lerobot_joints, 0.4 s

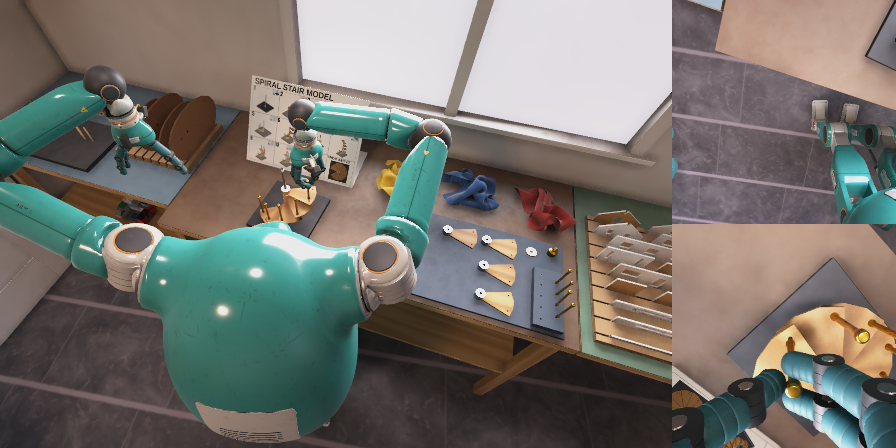R joints 100 44 -74 105 98 -89 -38, 411 -44 202, 1 0 -100, -50 87 0, 0, tips 0 -7 145, 12 7 146, -12 6 146. L joints 89 100 -50 123 -63 102 -40, 321 331 326, 0 0 -100, 0 -100 0, 126, tips 0 75 145, 12 -74 147, -12 -74 147. Torso joints 476. Base. Camera -289 -164 992, 57 3 -82, 6 -100 0
{"right_j1.pos": 100.4, "right_j2.pos": 44.5, "right_j3.pos": -73.6, "right_j4.pos": 105.3, "right_j5.pos": 97.5, "right_j6.pos": -89.2, "right_j7.pos": -37.9, "right_grip.pos": 0, "right_thumb_x.pos": 0.0, "right_thumb_y.pos": -7.5, "right_thumb_z.pos": 144.6, "right_index_x.pos": 11.5, "right_index_y.pos": 6.6, "right_index_z.pos": 145.8, "right_middle_x.pos": -11.5, "right_middle_y.pos": 6.4, "right_middle_z.pos": 145.7, "left_j1.pos": 88.7, "left_j2.pos": 99.8, "left_j3.pos": -50.4, "left_j4.pos": 123.2, "left_j5.pos": -62.7, "left_j6.pos": 102.2, "left_j7.pos": -39.9, "left_grip.pos": 100, "left_thumb_x.pos": 0.0, "left_thumb_y.pos": 75.1, "left_thumb_z.pos": 145.4, "left_index_x.pos": 11.5, "left_index_y.pos": -74.0, "left_index_z.pos": 146.6, "left_middle_x.pos": -11.5, "left_middle_y.pos": -74.0, "left_middle_z.pos": 146.6, "t1.pos": 476.5, "forward.pos": 0.0, "left.pos": 0.0, "turn_left.pos": 0.0}

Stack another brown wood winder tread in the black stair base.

{"right_j1.pos": 99.2, "right_j2.pos": 44.2, "right_j3.pos": -74.3, "right_j4.pos": 105.8, "right_j5.pos": 96.0, "right_j6.pos": -88.2, "right_j7.pos": -37.4, "right_grip.pos": 0, "right_thumb_x.pos": 0.0, "right_thumb_y.pos": -7.3, "right_thumb_z.pos": 144.6, "right_index_x.pos": 11.5, "right_index_y.pos": 6.4, "right_index_z.pos": 145.8, "right_middle_x.pos": -11.5, "right_middle_y.pos": 6.2, "right_middle_z.pos": 145.8, "left_j1.pos": 88.7, "left_j2.pos": 99.8, "left_j3.pos": -50.4, "left_j4.pos": 123.2, "left_j5.pos": -62.7, "left_j6.pos": 102.2, "left_j7.pos": -39.8, "left_grip.pos": 100, "left_thumb_x.pos": 0.0, "left_thumb_y.pos": 75.1, "left_thumb_z.pos": 145.4, "left_index_x.pos": 11.5, "left_index_y.pos": -74.0, "left_index_z.pos": 146.6, "left_middle_x.pos": -11.5, "left_middle_y.pos": -74.0, "left_middle_z.pos": 146.6, "t1.pos": 476.5, "forward.pos": 0.0, "left.pos": 0.0, "turn_left.pos": 0.0}
